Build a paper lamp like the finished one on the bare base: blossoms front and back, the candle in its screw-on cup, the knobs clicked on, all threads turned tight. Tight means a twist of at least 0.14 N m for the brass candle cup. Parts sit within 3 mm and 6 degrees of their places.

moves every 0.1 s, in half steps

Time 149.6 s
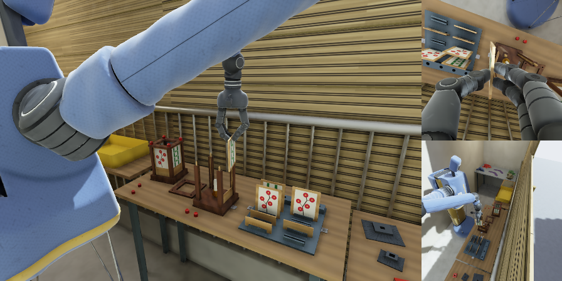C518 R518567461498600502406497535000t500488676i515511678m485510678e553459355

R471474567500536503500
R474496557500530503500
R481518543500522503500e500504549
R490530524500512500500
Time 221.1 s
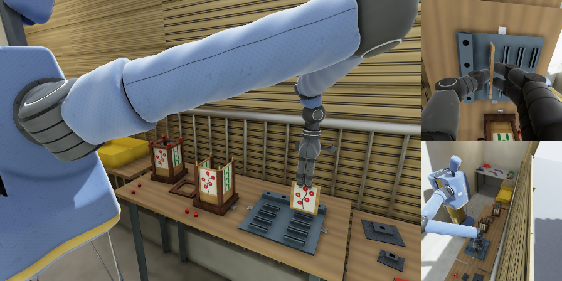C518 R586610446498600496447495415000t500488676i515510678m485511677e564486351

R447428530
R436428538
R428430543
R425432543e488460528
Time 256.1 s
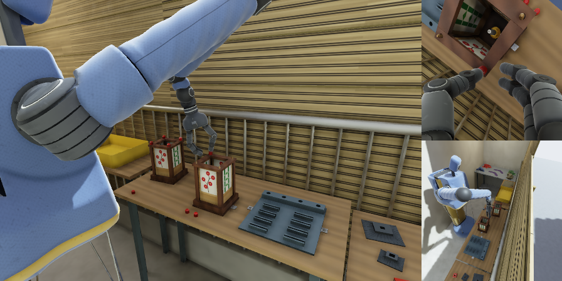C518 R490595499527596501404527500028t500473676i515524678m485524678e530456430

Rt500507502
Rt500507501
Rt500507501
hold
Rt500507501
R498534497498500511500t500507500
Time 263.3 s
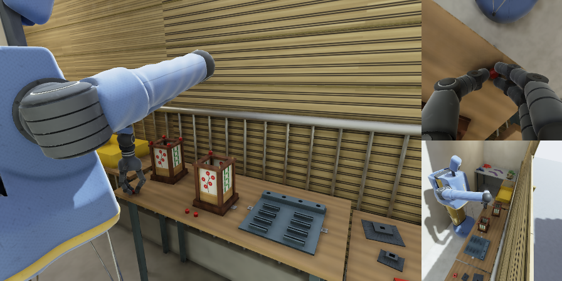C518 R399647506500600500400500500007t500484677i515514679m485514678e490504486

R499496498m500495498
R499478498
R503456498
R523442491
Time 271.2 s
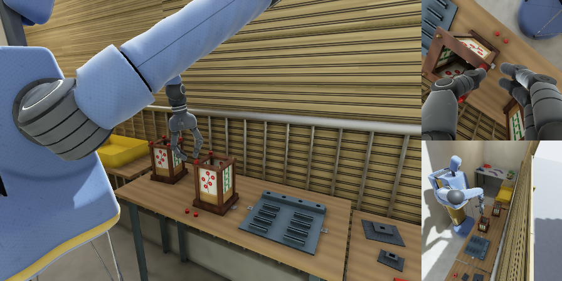C518 R476590475512599500401512500022t500479678i515524678m485524678e539455413

R489504466501500526500t500496498
R480538451500500514500
R478568447e523546501
R481586462
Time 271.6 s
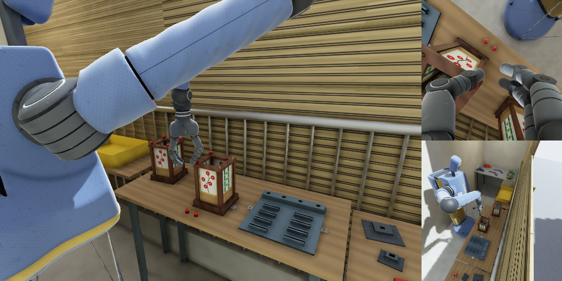C518 R472597466500600500400500500026t500475677i515524678m485524678e548464404

R488590476
R494588487
R497580495e509562538
R496578498e505556535
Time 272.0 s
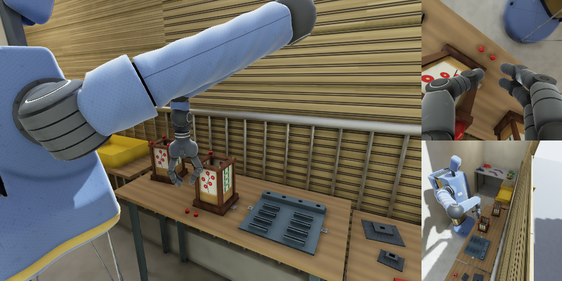C518 R471616462500600500400500500026t500475676i515524678m485524678e552478412

R496576501
R497576500
R499568498
R497554500
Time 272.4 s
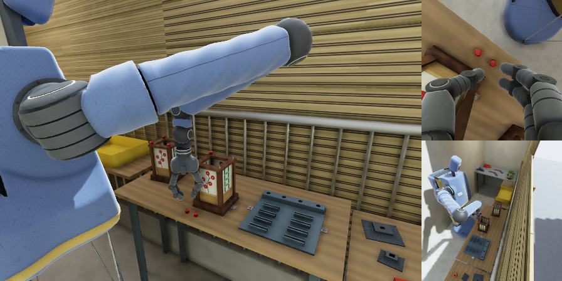C518 R471632462500600500400500500026t500475676i515524678m485524678e553492418

R497536500
R497516500
hold
hold
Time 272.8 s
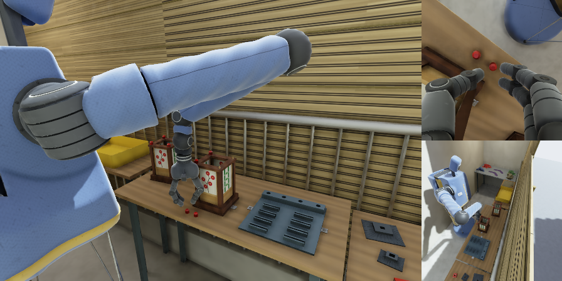C518 R471637462500600500400500500026t500475676i515524678m485524678e554497419

hold
R498512501e496504508
R498528501499500498500
R497534500
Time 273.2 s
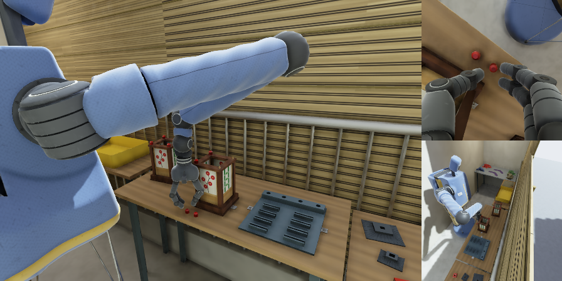C518 R471641462500600500400500500026t500475676i515524678m485524678e553498421

R496534498
R497530500
R497524500
R498512501
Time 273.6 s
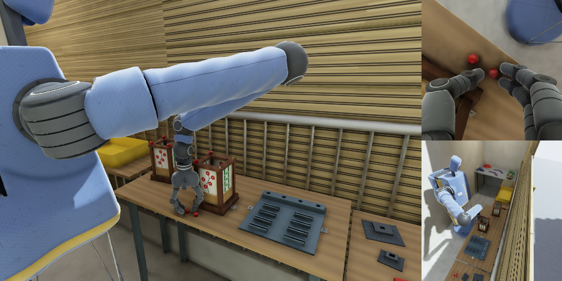C518 R471647462500600500400500500026t500475676i515524678m485524678e554504423

R498504501
hold
hold
Rt500504500i500496500m500495500
Rt500505500
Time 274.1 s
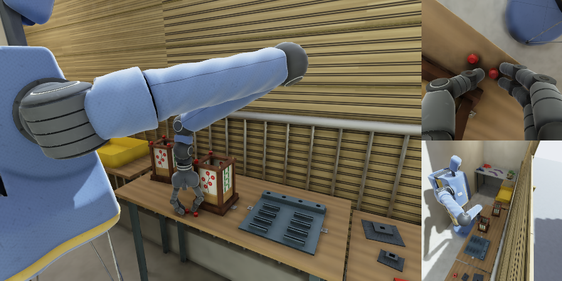C518 R471647462500600500400500500023t500477676i515522678m485522678e554505423

Ri500496500m500494500
Rt500505500i500496500m500494500
Rt500505500i500496500m500494500
Rt500505500i500496500m500494500
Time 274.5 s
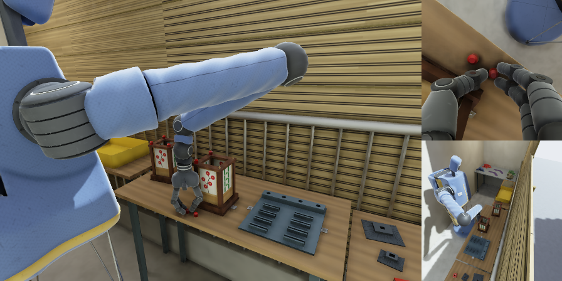C518 R471647462500600500400500500011t500483676i515518678m485515678e554505423

Rt500505500i500496500m500494500
Rt500505500i500496500m500494499
Rt500499500i500495500m500499499
Rt500502499i500499500m500497499
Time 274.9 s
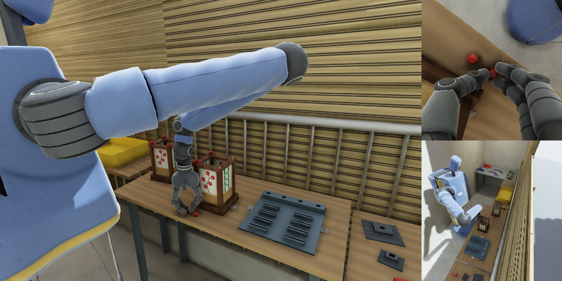C518 R471647462500600500400500500007t500484677i515515678m485512678e554505423

Rt500505498i500498499m500495498
hold
R497496500m500497499
R497478500m500497499
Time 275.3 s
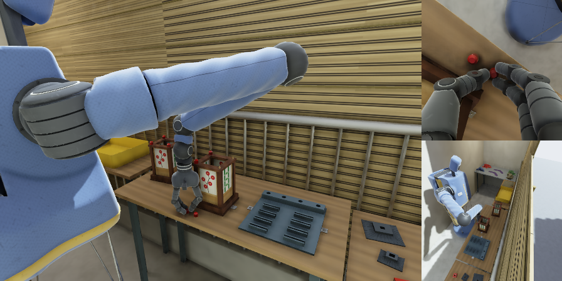C518 R471646462500600500400500500006t500485677i515515678m485512678e554504423

R500458497
R509438491500506500500e503444469
R519428482500514500500e508434448
R531420471500522500500e511432426
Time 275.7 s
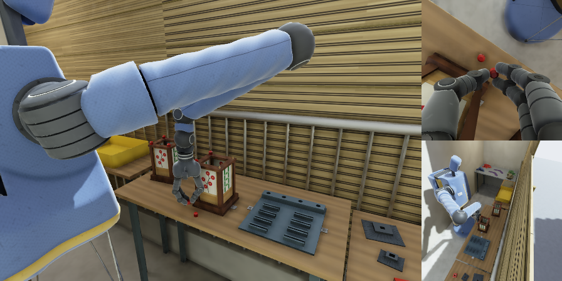C518 R474632459501600501400501507006t500485677i515515678m485512678e555493416

R538418464499528498500i500497499m500496499e517436410
R542416463499530498500t500505498i500496498e513434403
R544418465497530500500e509438398
R546416472497528500500m500495498e505440396
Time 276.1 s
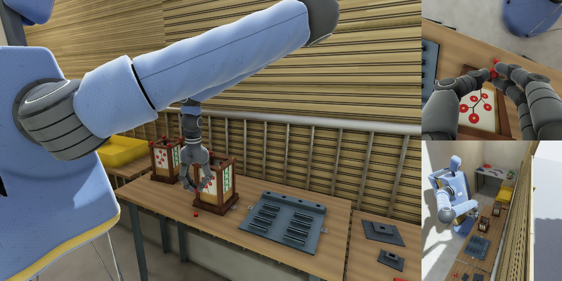C518 R484614451501600500404501529005t500485677i515515678m485512679e558479395

R550416477497528500500i500497499e501444397
R551416486499530498500e495448406
R552416498499530498500e491456418
R550428516499530498500e490464444
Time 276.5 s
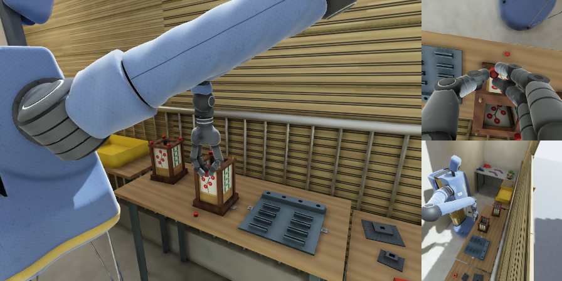C518 R496596450501600500413501549005t500485677i515515678m485511678e557468373

R550444533499534498500e490474472
R547464543499534498500e492484499
R539480546499530498500m500497499e495492513
R526502533499520498500t500504498i500498499
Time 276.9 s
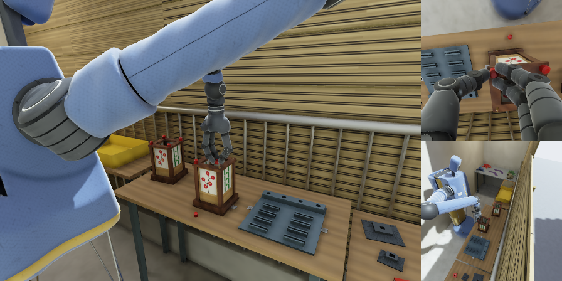C518 R505589457501600499425502567005t500485677i515515678m485511678e555464371

R514518520499512498500
R503516508
R498506501502502499500t500504499
hold
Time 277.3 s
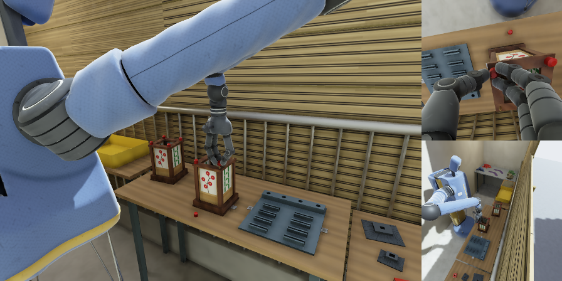C518 R507592460502600499430502571006t500485677i515515678m485511678e556466373

hold
R496502501
R498506501
R498506501
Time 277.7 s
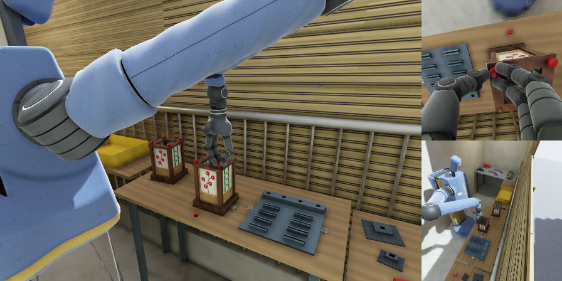C518 R507593460502600499429502571006t500485677i515515677m485511678e556466374

R497506500
R497506500
R497506500
R497506500
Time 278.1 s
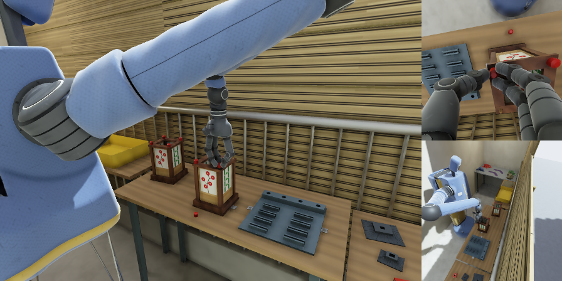C518 R507594460502600499429502571006t500485677i515515677m485511678e556467374

R496506501
R496504501
hold
hold
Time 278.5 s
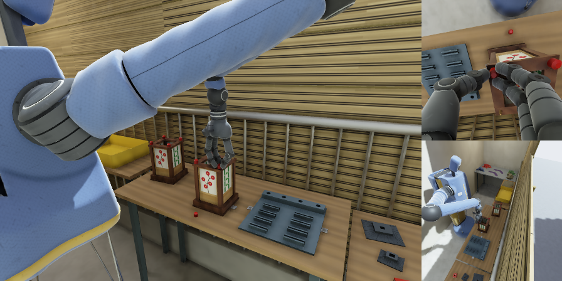C518 R507595460502600499429502571006t500485677i515515677m485511678e557468374

hold
Rt500503499i500499500m500498499
Rt500501500m500499500
Rt500499500i500501500m500501500
Rt500498500i500502500m500502500
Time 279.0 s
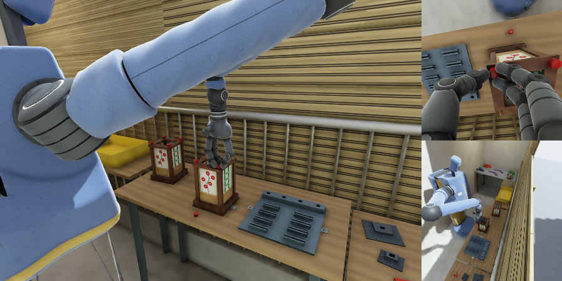C518 R507595460502600499429502571007t500485677i515515678m485512679e557468374

Rt500496500i500504500m500504500
Rt500495500i500505500m500505500
Rt500492500i500510500m500511500
Ri500506500
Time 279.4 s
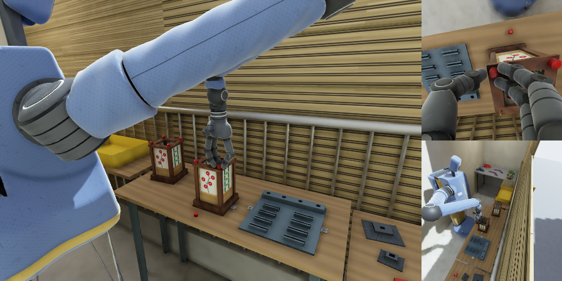C518 R507595460502600499429502571018t500479677i515521678m485517679e557468374

Ri500503500m500506499
hold
R497496500
R495482503498500497500
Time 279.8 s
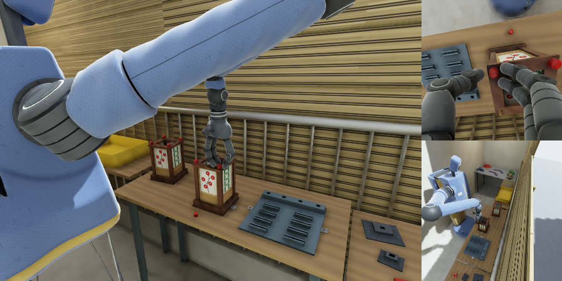C518 R507595460502600499429502571026t500475677i515524678m485523678e557468374

R489470508493500493500
R478480518486500488500e473470580
R471498525482500481500e464476623
R473512524483500483500e457478623
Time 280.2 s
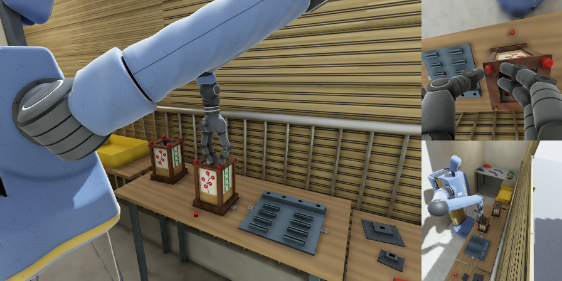C518 R504591463510599490430514570026t500475677i515524678m485523678e551462390

R478516518486500488500e458474593
R487520506493500493500e470480555
R496524501e484488529
R497530500e493494515
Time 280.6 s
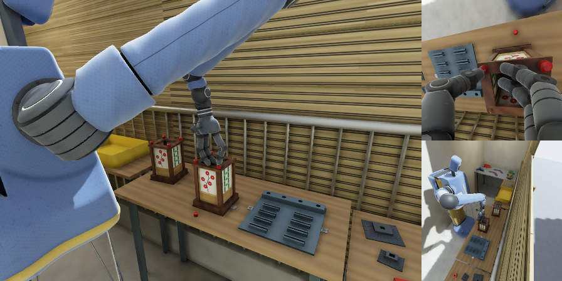C518 R501594465517597483432524569027t500474677i515524678m485523678e544457404

R497534500t500501500e498502511
R497536500e505512504
Rt500504501
Ri500501501
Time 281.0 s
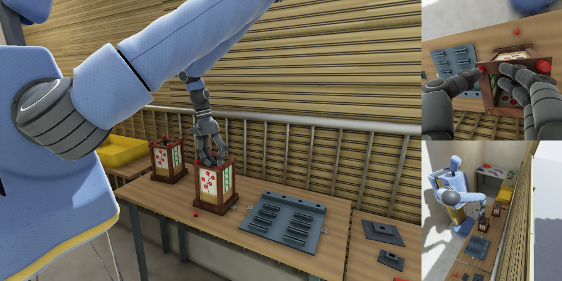C518 R501595465519597482432526569030t500471676i515522677m485523678e540454408

Rt500507501
Rt500508501i500502502
hold
Rt500509501i500503502
Rt500509501i500503502
R499518496t500510501
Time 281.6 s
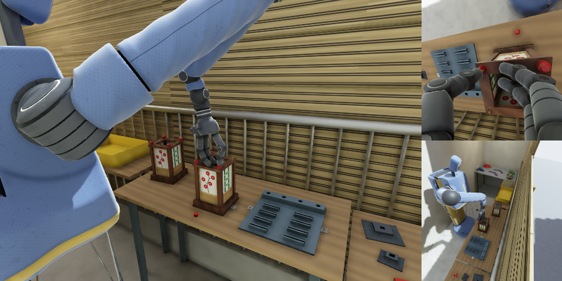C518 R501595465519596481432527569028t500473677i515523678m485523678e540453408

R499498496509498509500t500510501i500503502
R499482496514498512500
R499470496520500518500i500500499
R493470493523500523500i500499499
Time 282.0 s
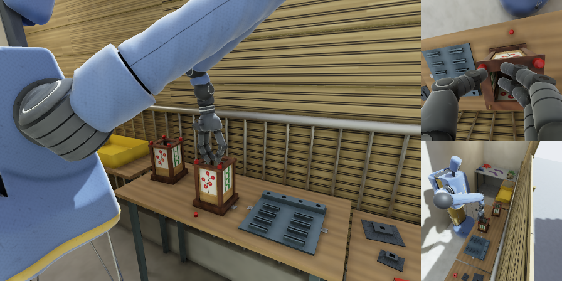C518 R501591465512599489430517570021t500481677i515525679m485523678e545454396

R485478489522500524500t500496500e543524384
R462500480516500516500t500494499e528524429
R433524471507500507500t500494499e515520487
R424548468e508524529
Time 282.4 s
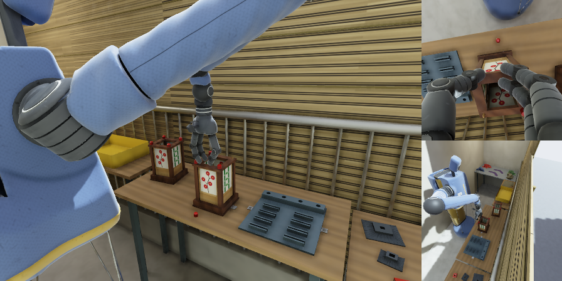C518 R491592460501600500429500570025t500476677i515524678m485523678e551458382

R436566472i500499500e510534549
R456582479e515552553
R474594487e519564555
R483598493e520574552
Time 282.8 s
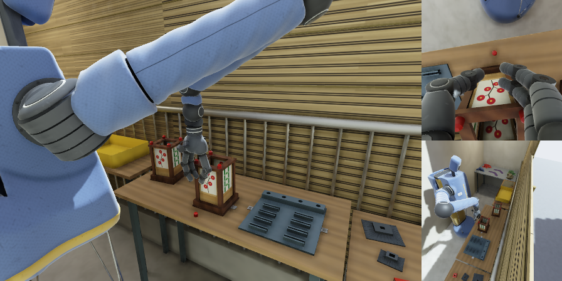C518 R483611456500600500429500571026t500475676i515524678m485523678e553468394

R485600496e518578551
R487598495e516580547
R487592495e514576541
R489574495
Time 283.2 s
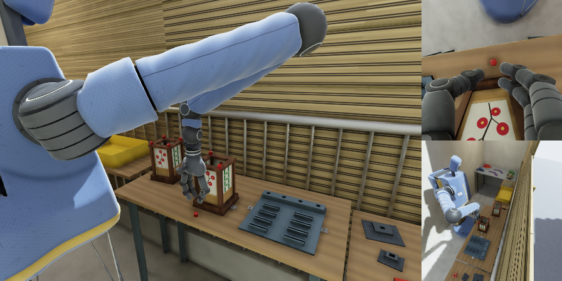C518 R480631455500600500429500570026t500475676i515524678m485523678e556484405

R493554497
R496530498
hold
R496502501
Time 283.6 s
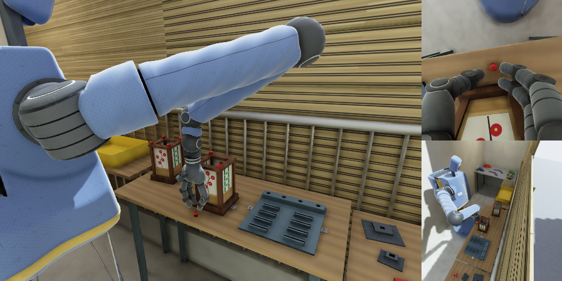C518 R480637455500600500429500570026t500475676i515524678m485523678e557492408

hold
hold
R500508500e505518497
R500522500e516550488
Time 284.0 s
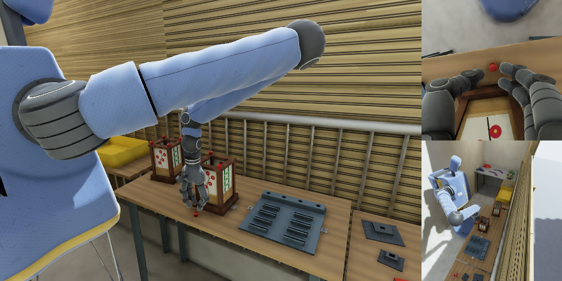C518 R480638455500600500429500570026t500475676i515524678m485523678e558493408

R499532498e516562491
R499534498
R496530501
R496526501
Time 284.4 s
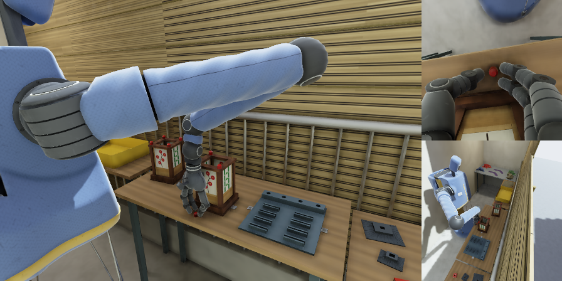C518 R480645455500600500429500570026t500475676i515524678m485523678e560503408

R497518500
hold
hold
R497500500i500498499
Rt500505500i500494499m500496500
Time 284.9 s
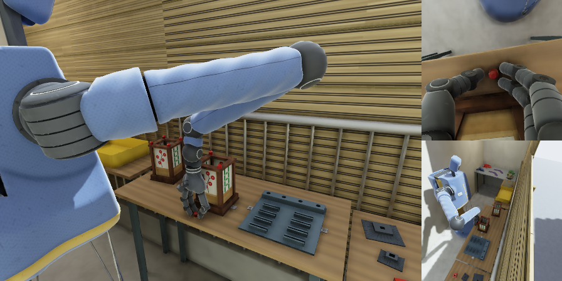C518 R480647455500600500429500570025t500475676i515523678m485523678e560505408

Ri500494500
Rm500496500
Rt500505500i500496500m500496500
Rt500505500i500495500m500496500
